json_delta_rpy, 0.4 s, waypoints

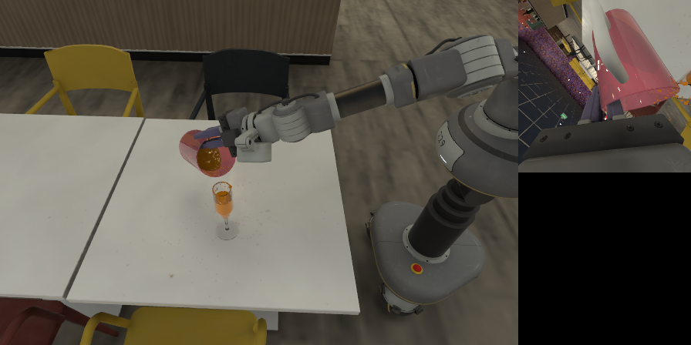R 854 207 1021, 90 -16 -41, -32 42 -85, 13. Camera 693 756 1524, 4 -67 -74, -100 -5 0

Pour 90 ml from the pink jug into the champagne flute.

{"arm": {"position": {"x": -11.0, "y": -73.3, "z": -17.4}, "rotation": {"roll": 11.6, "pitch": 8.5, "yaw": -5.1}, "grip": 0.00}}
